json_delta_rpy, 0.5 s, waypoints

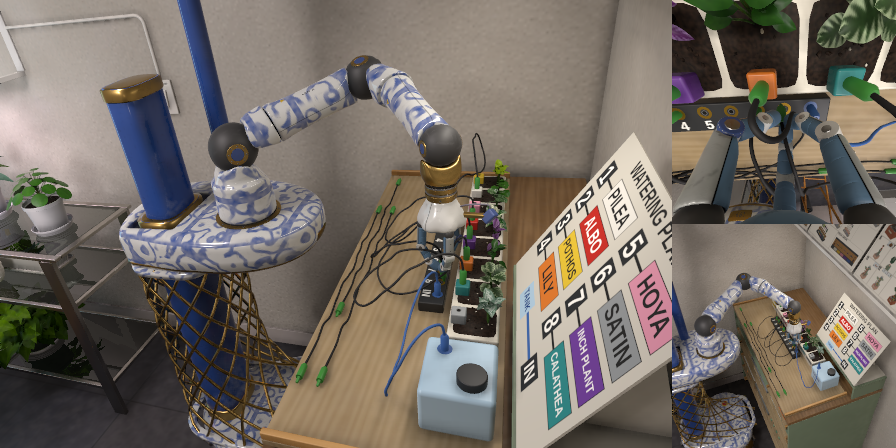R 531 -94 82, 1 -3 -100, -54 -84 2, 4, tips 0 -13 146, 5 5 146, -7 6 147. Base. Camera 622 -910 661, -31 81 -50, 95 29 -11

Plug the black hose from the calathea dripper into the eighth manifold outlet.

{"arm": {"position": {"x": -0.1, "y": 0.2, "z": -12.1}, "rotation": {"roll": 0.0, "pitch": 0.4, "yaw": 0.1}, "grip": 0.00, "thumb": {"thumb_x": 0.0, "thumb_y": 5.3, "thumb_z": -1.9}, "index": {"index_x": -6.8, "index_y": -6.3, "index_z": -3.4}, "middle": {"middle_x": 8.5, "middle_y": -7.6, "middle_z": -4.2}}}
